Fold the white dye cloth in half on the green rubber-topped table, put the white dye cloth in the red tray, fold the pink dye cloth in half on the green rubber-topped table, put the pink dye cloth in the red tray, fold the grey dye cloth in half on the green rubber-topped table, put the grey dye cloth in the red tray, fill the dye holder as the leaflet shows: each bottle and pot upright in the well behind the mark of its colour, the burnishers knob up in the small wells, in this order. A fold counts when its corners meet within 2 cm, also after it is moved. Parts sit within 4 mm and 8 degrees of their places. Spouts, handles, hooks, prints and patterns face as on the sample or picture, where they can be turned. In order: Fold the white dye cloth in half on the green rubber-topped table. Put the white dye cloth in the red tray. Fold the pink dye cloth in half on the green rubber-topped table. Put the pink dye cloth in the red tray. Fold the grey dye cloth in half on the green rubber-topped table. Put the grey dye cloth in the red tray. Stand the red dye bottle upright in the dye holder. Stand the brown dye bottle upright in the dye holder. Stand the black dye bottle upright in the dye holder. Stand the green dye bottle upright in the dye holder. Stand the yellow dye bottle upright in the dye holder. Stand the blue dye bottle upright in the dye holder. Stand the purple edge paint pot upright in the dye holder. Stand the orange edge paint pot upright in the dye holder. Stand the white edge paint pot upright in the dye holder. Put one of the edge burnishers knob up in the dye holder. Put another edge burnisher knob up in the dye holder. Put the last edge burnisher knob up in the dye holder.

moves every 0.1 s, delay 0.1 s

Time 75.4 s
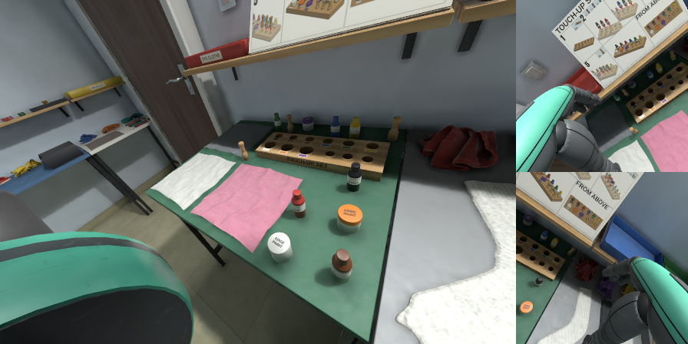C538 R535466283499600501563500577096t515488623i521606624m504606625r487607622l472604602e561472212 L454453343500600500437500422096t515512623i521394624m504394625r487393622l472396602e420475285 E541523

hold
E496490
L500500500 E487464
E475431
E464402
E459390
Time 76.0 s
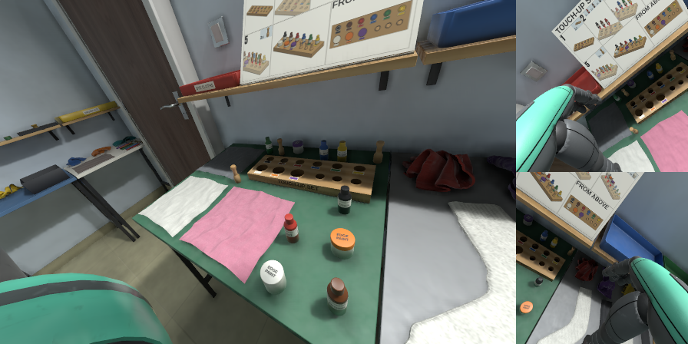C533 R534471284499600501559500581096t515488623i521606624m504606625r487607622l472604602e564477215 L450458340500600500442500419096t515512623i521394624m504394625r487393622l472396602e420479279 E537513

R500499499 E462398
E473427
hold
hold
hold
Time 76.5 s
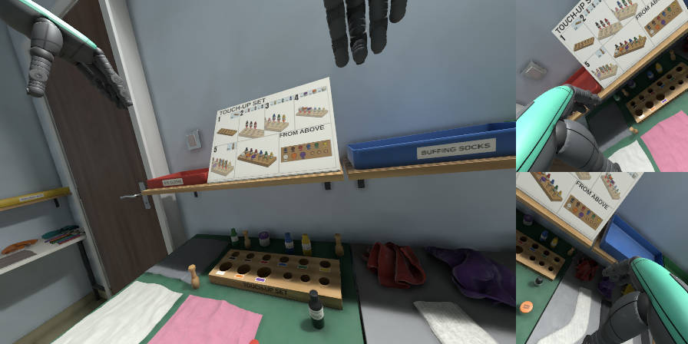C508 R522478288499600500546500589096t515488623i521606624m504606625r487607622l472604602e562484224 L430465331500600500455500411096t515512623i521394624m504394625r487393622l472396602e410487267 E528488

hold
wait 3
B500501500
B499504500
B498509500
B497514500
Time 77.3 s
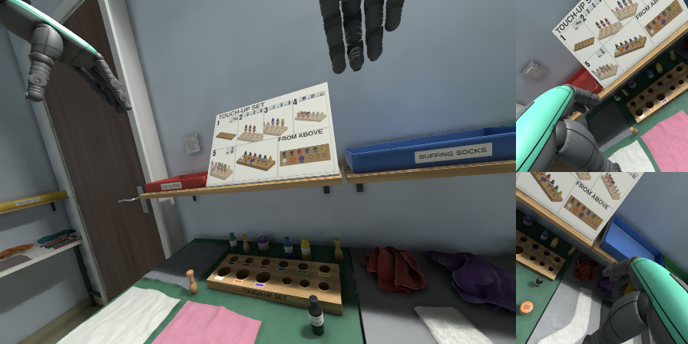C507 R521479289499600500546500589096t515488623i521606624m504606625r487607622l472604602e560485225 L429466331500600500455499411096t515512623i521394624m504394625r487393622l472396602e408487267 E528488

L497500500 B496519500
B496523500
B495527500
B494531500
B493534499
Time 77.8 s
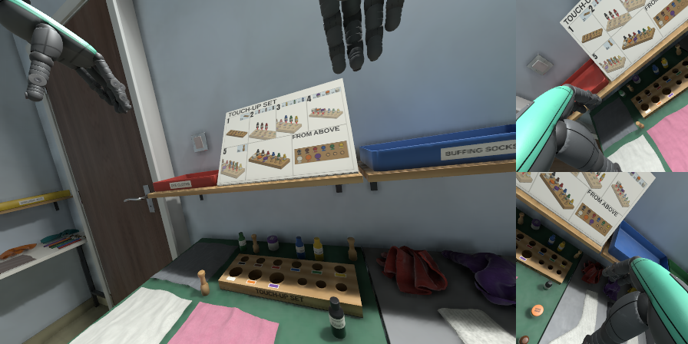C508 R519481290499600500546500589096t515488623i521606624m504606625r487607622l472604602e558487226 L426468332500600500455499411096t515512623i521394624m504394625r487393622l472396602e405489268 E528488

B492538499
B492542500
B491545500
B491548500
B490551500
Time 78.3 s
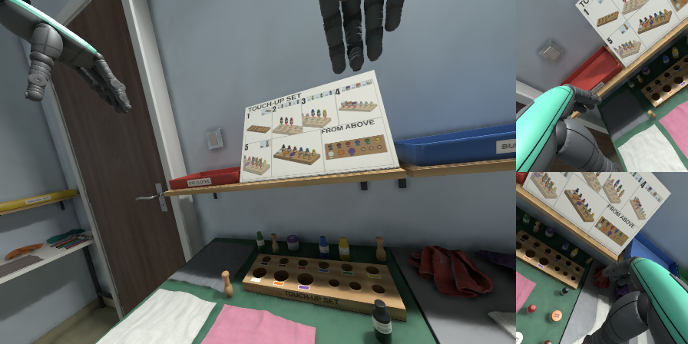C507 R519480288499600500545500590096t515488623i521606624m504606625r487607622l472604602e562486225 L427467329500600500456500410096t515512623i521394624m504394625r487393622l472396602e409488264 E528488

B490553500
B489555499
B489556499
B488558499
B488559500
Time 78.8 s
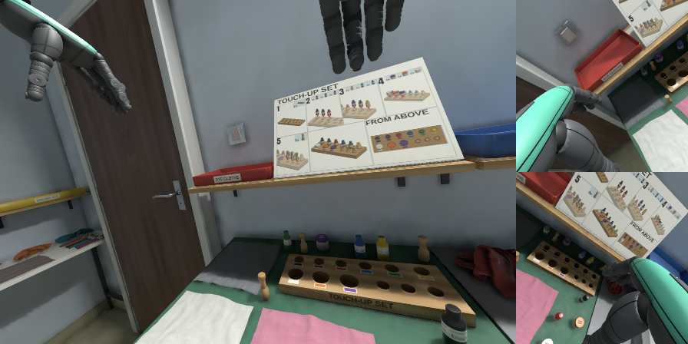C507 R518480289499600500545500589096t515488623i521606624m504606625r487607622l472604602e561486224 L426467330500600500456500410096t515512623i521394624m504394625r487393622l472396602e409488265 E528488

B488560500
B489559500
B489559500
B488559500
B488558499
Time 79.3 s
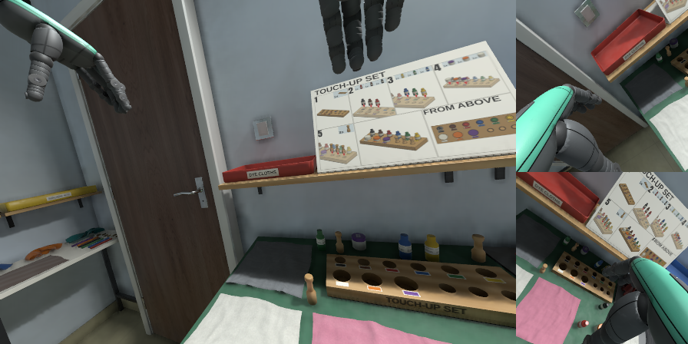C507 R516480286499600500546500589096t515488623i521606624m504606625r487607622l472604602e555486222 L423467328500600500455499411096t515512623i521394624m504394625r487393622l472396602e403488264 E528488

B489557499
B489555500
B489554500
B490551500
B491549499
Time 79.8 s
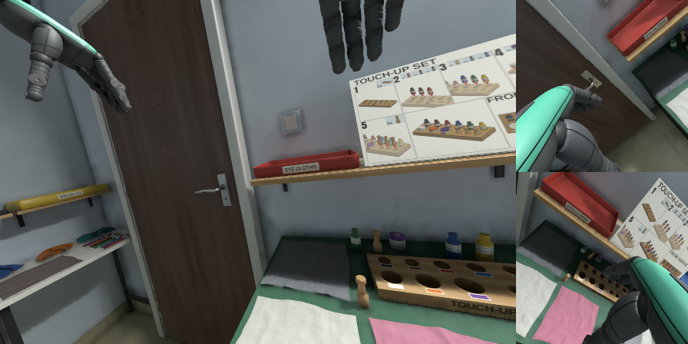C508 R513480291499600500546500589096t515488623i521606624m504606625r487607622l472604602e553486227 L420467332500600500455500411096t515512623i521394624m504394625r487393622l472396602e400489268 E528488

B491546500
B491543500
B492539500
B493536499
B494532500
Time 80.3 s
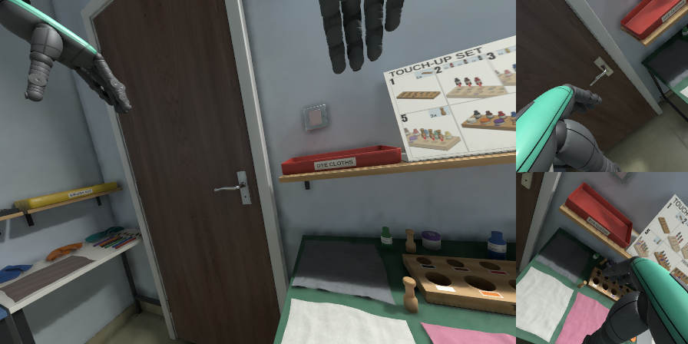C507 R519479290500600500545500589096t515488623i521606624m504606625r487607622l472604602e559485226 L426466331500600500456500410096t515512623i521394624m504394625r487393622l472396602e407488267 E528488

B495528500
B495523500
B496519500
B497515500
B498511500
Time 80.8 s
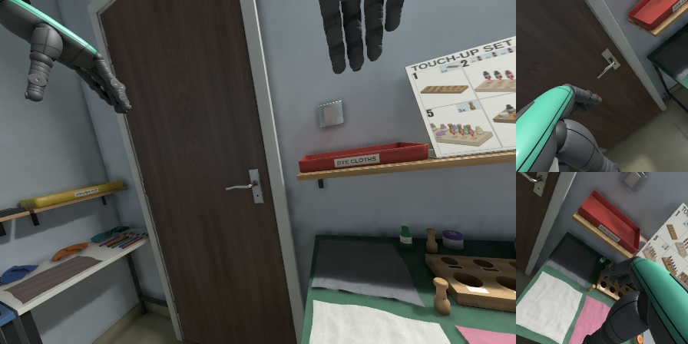C508 R522480288500600500546500589096t515488623i521606624m504606625r487607622l472604602e563486224 L430467330500600500455500410096t515512623i521394624m504394625r487393622l472396602e410488265 E528488

B499506500
hold
hold
hold
R499495498 L499495498e499497499
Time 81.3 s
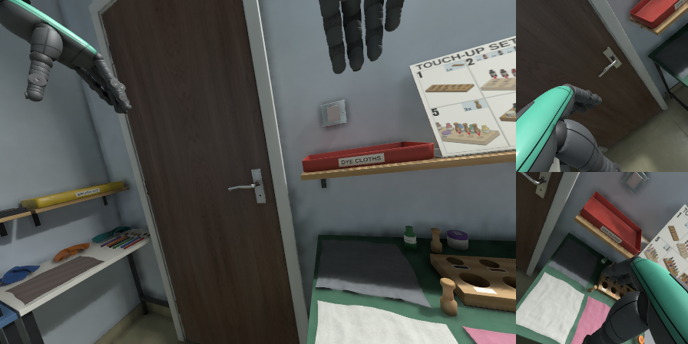C507 R524480285499600500545500589096t515488623i521606624m504606625r487607622l472604602e564486222 L432467326500600500456500410096t515512623i521394624m504394625r487393622l472396602e412489262 E528488

R497488497e498489497 L497489497e497490498
R497481496501500499500e498482496 L497481495501500499500e494482495
R499476496e498479497 L498475495e496477495
R499472497e495477498 L499471497e502472496
R500473499e496477498 L500473499e501472496
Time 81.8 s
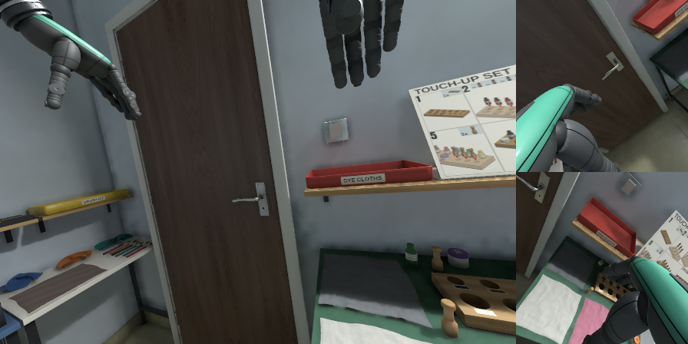C505 R523480292500600501546499589096t515488623i521606624m504606625r487607622l472604602e562489228 L430467333501600501455501411096t515512623i521394624m504394625r487393622l472396602e410491270 E528488

R500476501500500500500e497478498 L501476501e498474496
R500479501e499479498 L501479501e495476496
R500479500e499480498 L500479501e495476495
R500480500e499480498 L500479500e495476495
R500479501e498480499 L501478501e498475496
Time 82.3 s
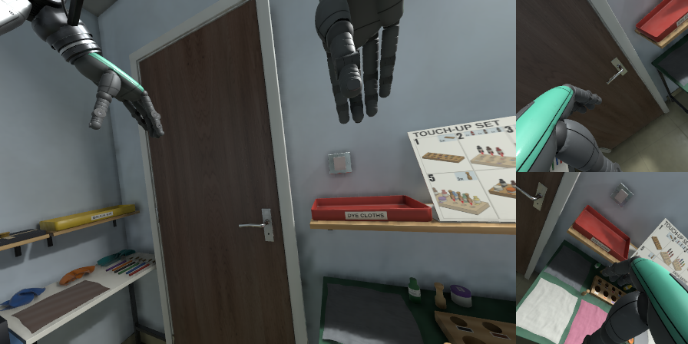C502 R529484298500600501548499588096t515488623i521606624m504606625r487607622l472604602e564493232 L437471342501600500453501412096t515512623i521394624m504394625r487393622l472396602e415493276 E528488

R501478501e497480499 L501478501e499475497
R501478501e497480499 L501478502e500476497
R501481501e498481498 L501480502e498477497
R501481502e498481499 L501481502e499478498
R501482502e498483500 L501482502e499479499
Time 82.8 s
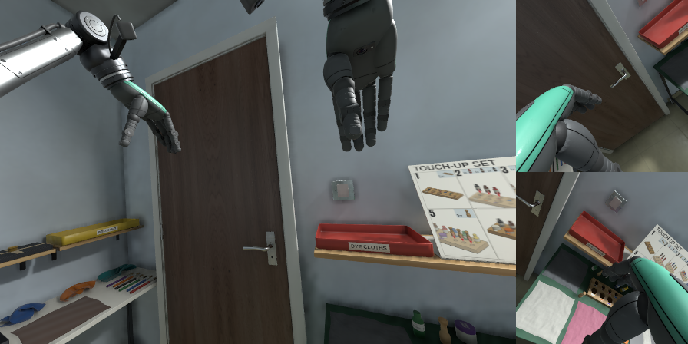C497 R533487306500600501547499588096t515488623i521606624m504606625r487607622l472604602e567496240 L441474349500600500454500411096t515512623i521394624m504394625r487393622l472396602e419494281 E528488

R501486502499500501500e500484500 L502485502500500500500e495481498
R501493502e503488500 L502492503e492487499
R502498502e503495501 L501499502499500501500e495495500
L500501501
L500500501500500500500
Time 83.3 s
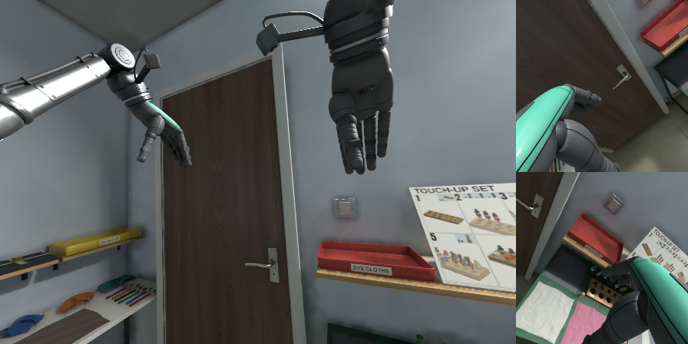C495 R534493313499600500547500588096t515488623i521606624m504606625r487607622l472604602e568500245 L442480356499600499454499411096t515512623i521394624m504394625r487393622l472396602e417496286 E528488

R500498500
hold
E496505
E482525
E460557
